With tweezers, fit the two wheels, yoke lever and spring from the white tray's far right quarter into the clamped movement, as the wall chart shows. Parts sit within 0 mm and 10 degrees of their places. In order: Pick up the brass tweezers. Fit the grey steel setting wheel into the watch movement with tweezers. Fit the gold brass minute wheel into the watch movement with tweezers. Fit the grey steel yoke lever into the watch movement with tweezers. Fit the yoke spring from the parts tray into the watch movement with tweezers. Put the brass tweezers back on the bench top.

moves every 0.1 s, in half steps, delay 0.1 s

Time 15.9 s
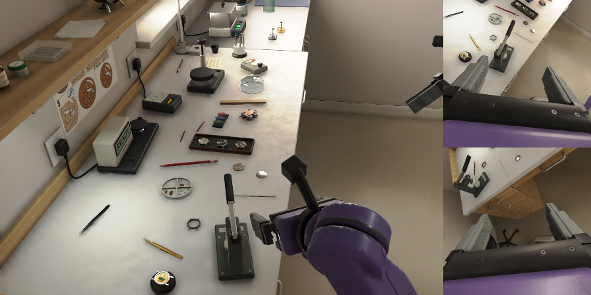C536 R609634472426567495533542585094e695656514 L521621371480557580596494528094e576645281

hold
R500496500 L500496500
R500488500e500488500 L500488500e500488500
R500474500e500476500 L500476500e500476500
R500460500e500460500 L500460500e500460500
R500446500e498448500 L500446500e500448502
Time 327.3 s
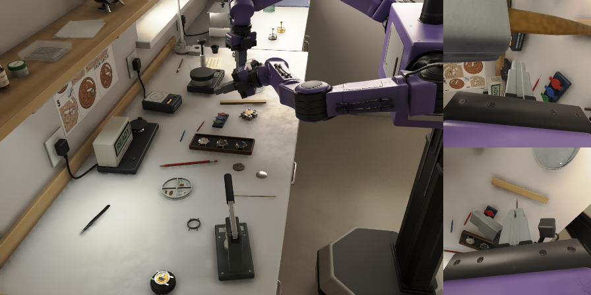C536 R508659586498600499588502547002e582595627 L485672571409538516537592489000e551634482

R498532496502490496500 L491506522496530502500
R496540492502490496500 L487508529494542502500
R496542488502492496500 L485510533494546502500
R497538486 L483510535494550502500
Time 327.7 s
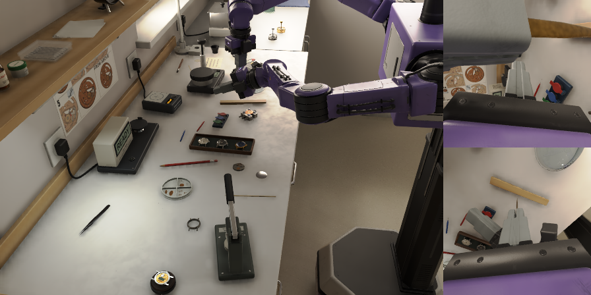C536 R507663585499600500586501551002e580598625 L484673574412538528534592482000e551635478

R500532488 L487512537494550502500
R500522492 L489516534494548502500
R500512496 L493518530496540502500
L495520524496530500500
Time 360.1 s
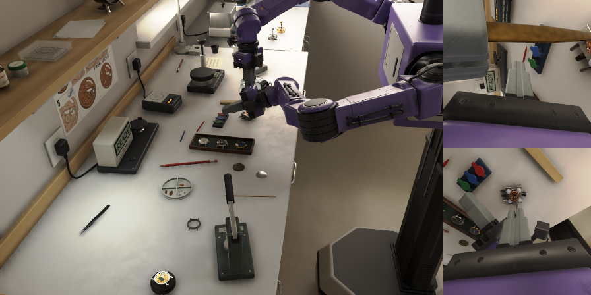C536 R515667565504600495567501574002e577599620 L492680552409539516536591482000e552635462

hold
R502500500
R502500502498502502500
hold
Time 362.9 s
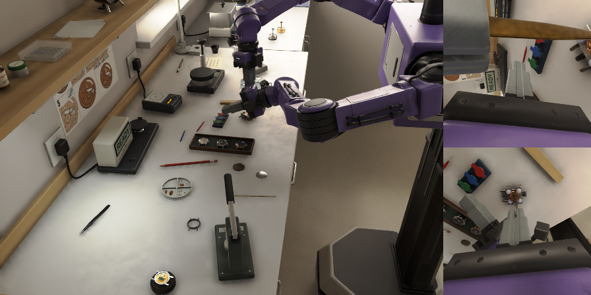C536 R515667566504600493568503573002e578599622 L492680552409539516536591482000e552635462

hold
hold
R500498500
hold
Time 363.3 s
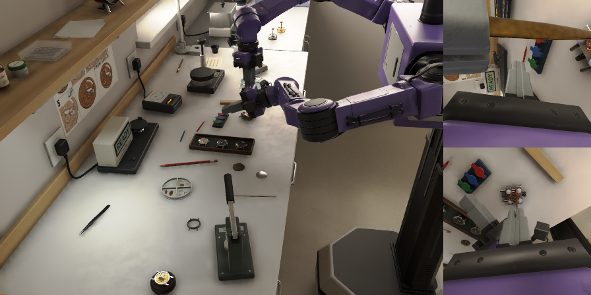C536 R515667566504600493568503573002e578599622 L492680552409539516536591482000e552636462

hold
hold
hold
hold
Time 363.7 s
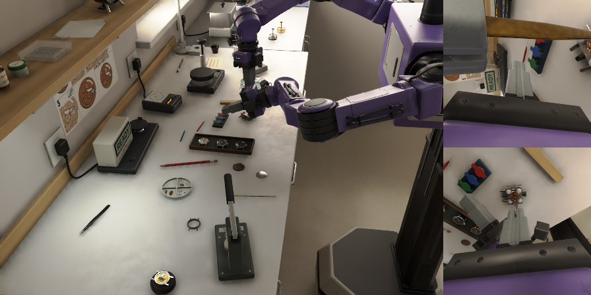C536 R515667566504600493568503573002e578599622 L492680552409539516536591482000e552635462

hold
hold
R500498498500500498492
R500498498502502498500
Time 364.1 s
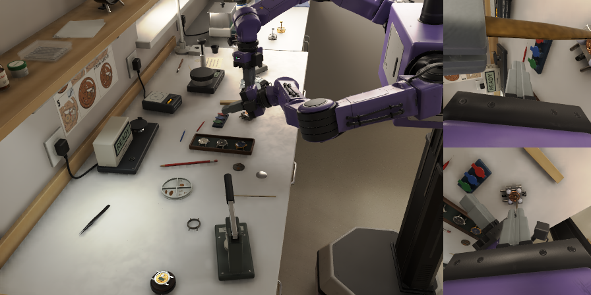C536 R515667566504600493568503573002e578599621 L492680552409539516536591482000e552635462

hold
hold
hold
hold
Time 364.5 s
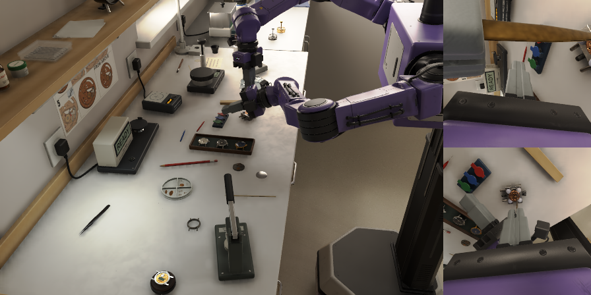C536 R515667565505600493569501572002e577599621 L492680552409539516536591482000e552635462

hold
hold
hold
hold
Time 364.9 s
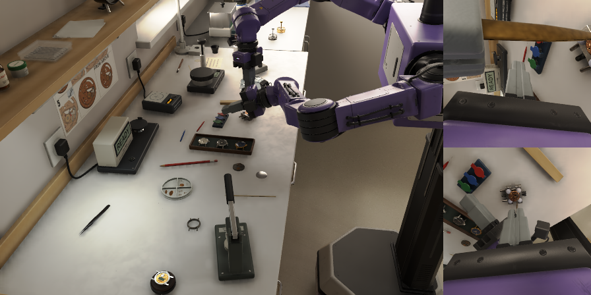C536 R515667566505600493569501572002e577599621 L492680552409539516536591482000e552635462

hold
hold
hold
hold
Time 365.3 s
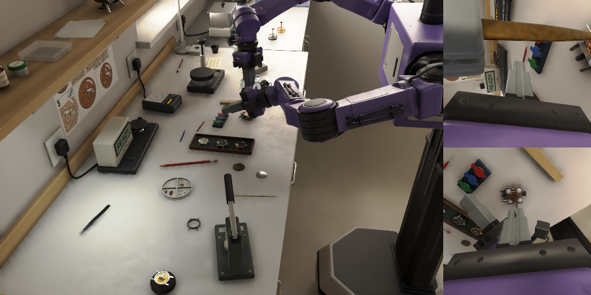C536 R515667566505600493569501572002e577599621 L492680552409539516536591482000e552635462

hold
hold
hold
hold
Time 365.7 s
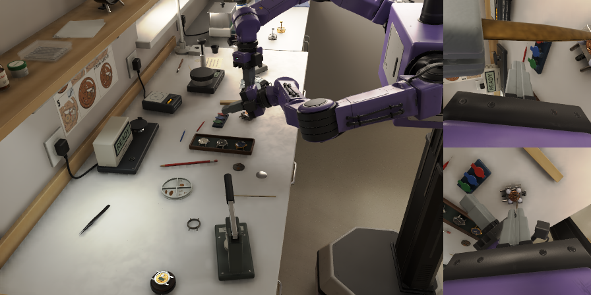C536 R515667566505600493569501572002e577599621 L492680552409539516536591482000e552635462

hold
hold
hold
hold
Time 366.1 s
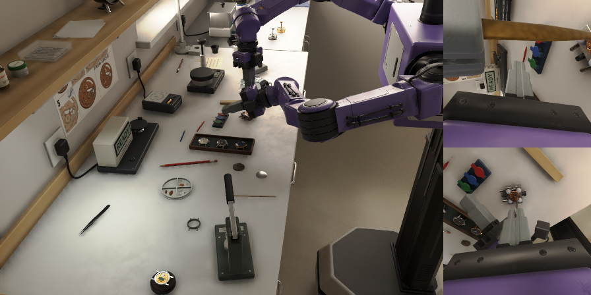C536 R515667566505600493569501572002e577599621 L492680552409539516536591482000e552635462

R500500500502498502500
hold
hold
hold
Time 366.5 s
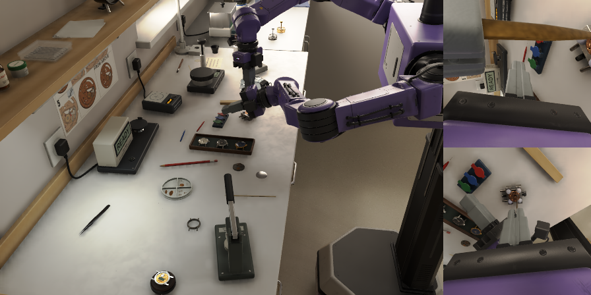C536 R515667566504600494569501573002e577599621 L492680552409539516536591482000e552635462

hold
hold
hold
hold
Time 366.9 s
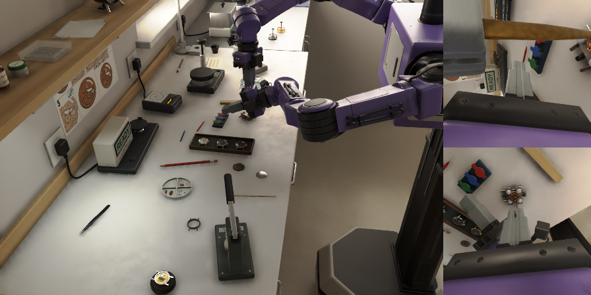C536 R515667566504600494568501573002e577599620 L492680552409539516536591482000e552635462

hold
R500502500
hold
hold
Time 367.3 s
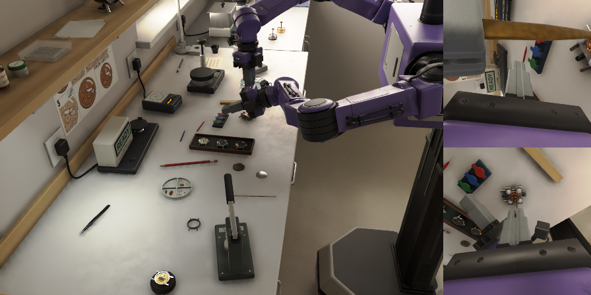C536 R515667566504600494568501573002e577599620 L492680552409539516536591482000e552636462

hold
hold
hold
hold
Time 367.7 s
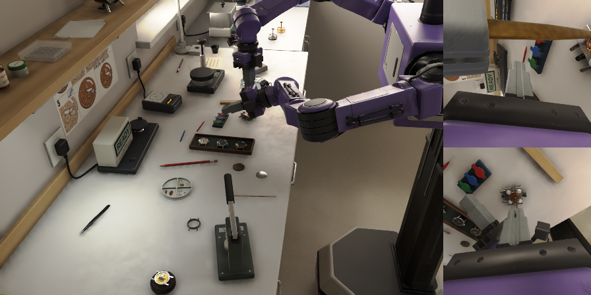C536 R515667566504600494568501573002e577599620 L492680552409539516536591482000e552635462

hold
hold
R500500500498500500500
hold
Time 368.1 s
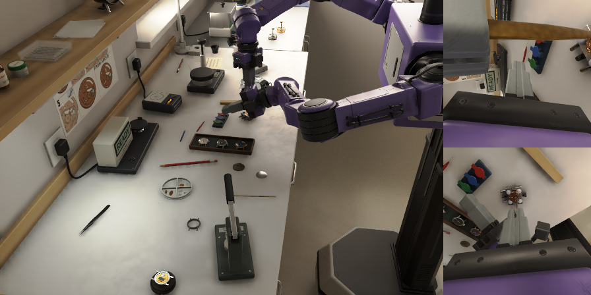C536 R515667566504600494568501573002e577599620 L492680552409539516536591482000e552636462

hold
hold
hold
hold
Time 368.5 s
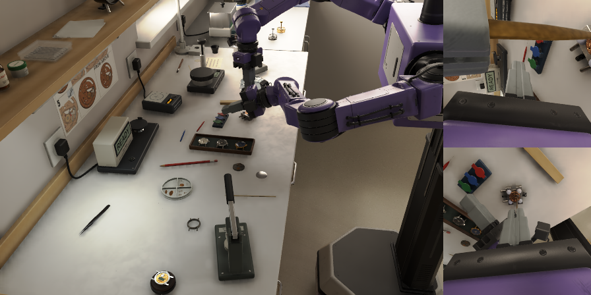C536 R515667566504600494568502573002e577599621 L492680552409539516536591482000e552635462

hold
hold
R500498500
R500496500
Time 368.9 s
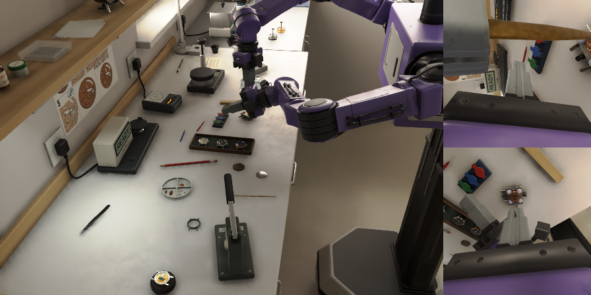C536 R515667566504600494568502573002e577599621 L492680552409539516536591482000e552636462

hold
hold
hold
hold
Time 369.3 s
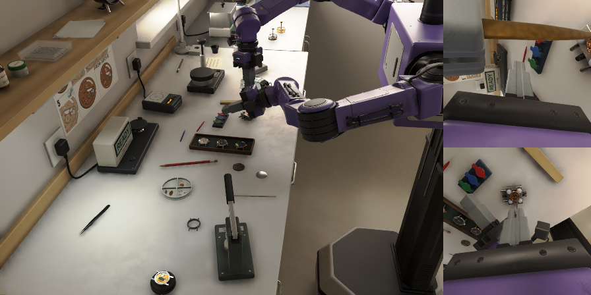C536 R515667566504600494568502573002e578599621 L492680552409539516536591482000e552635462

hold
hold
hold
R502500500500498500508
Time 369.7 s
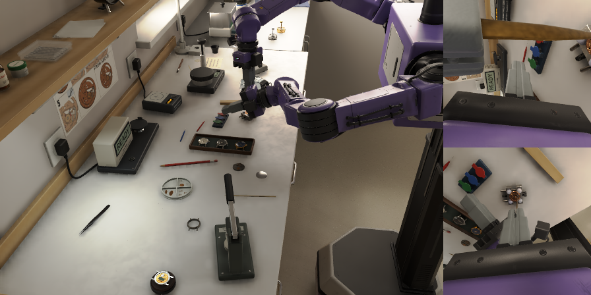C536 R515666566504600494568502573002e578599621 L492680552409539516536591482000e552635462

R504500500498498500500
hold
hold
hold
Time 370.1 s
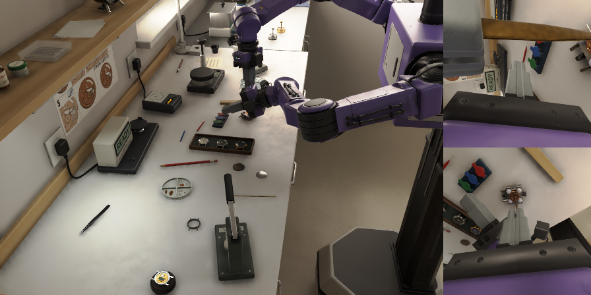C536 R515667566504600493568503573002e578599621 L492680552409539516536591482000e552636462

hold
hold
hold
hold
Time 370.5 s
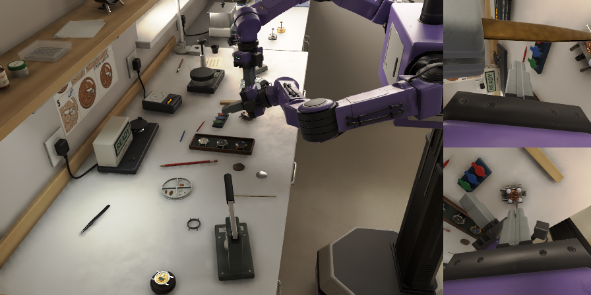C536 R515667566504600493568503573002e578599621 L492680552409539516536591482000e552635462

hold
hold
hold
hold
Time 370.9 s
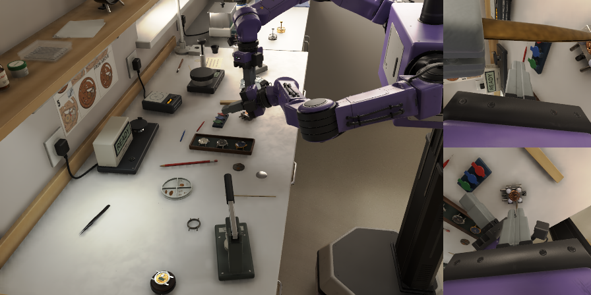C536 R515667566504600493568503573002e578599621 L492680552409539516536591482000e552635462

hold
R502500502498498502500
hold
hold
